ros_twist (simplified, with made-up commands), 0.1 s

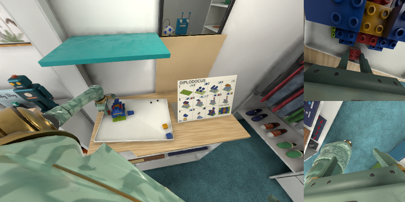R 246 -329 -4, 0 0 -100, 0 -100 0, 110. L 335 569 29, 1 -1 -100, -74 -67 0, 30. Base. Head 31 47. Camera 111 41 647, 58 35 -73, 51 -86 0

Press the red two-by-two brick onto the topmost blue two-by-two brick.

right_twist: {linear: {x: 0.000, y: 0.000, z: 0.000}, angular: {x: 0.00, y: 0.00, z: 0.00}}
right_gripper: {position: 0.110}
left_twist: {linear: {x: 0.005, y: -0.009, z: 0.100}, angular: {x: 0.00, y: 0.00, z: 0.00}}
left_gripper: {position: 0.000}
cmd_vel: {linear: {x: 0.000, y: 0.000}, angular: {z: 0.00}}
head: {pan: 0.00, tilt: 0.00}
